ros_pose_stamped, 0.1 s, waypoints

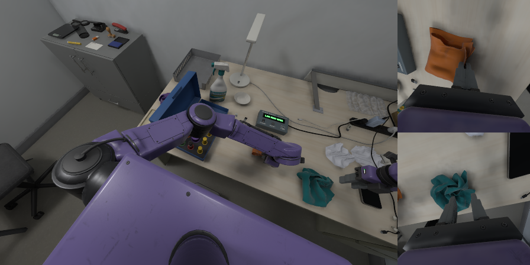R 436 -501 122, 0 0 -100, -3 -100 0, 34. L 441 -194 45, 27 0 -96, -96 2 -27, 3. Base. Head 25 62. Camera 109 27 697, 43 20 -88, 42 -91 0
right_pose: {position: {x: 0.4356, y: -0.5011, z: 0.1219}, orientation: {x: -1.000, y: 0.013, z: 0.002, w: 0.002}}
right_gripper: {position: 0.0342}
left_pose: {position: {x: 0.4407, y: -0.1942, z: 0.0451}, orientation: {x: -0.691, y: 0.709, z: -0.099, w: 0.098}}
left_gripper: {position: 0.0035}
base: {forward: 0.0000, left: 0.0000, turn_left: 0.000}
head: {pan: 0.435, tilt: 1.082}

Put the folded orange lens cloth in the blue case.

right_pose: {position: {x: 0.4354, y: -0.5008, z: 0.1222}, orientation: {x: -1.000, y: 0.013, z: 0.002, w: -0.001}}
left_pose: {position: {x: 0.4435, y: -0.1938, z: 0.0663}, orientation: {x: -0.691, y: 0.709, z: -0.099, w: 0.094}}
left_gripper: {position: 0.0000}
head: {pan: 0.430, tilt: 1.081}
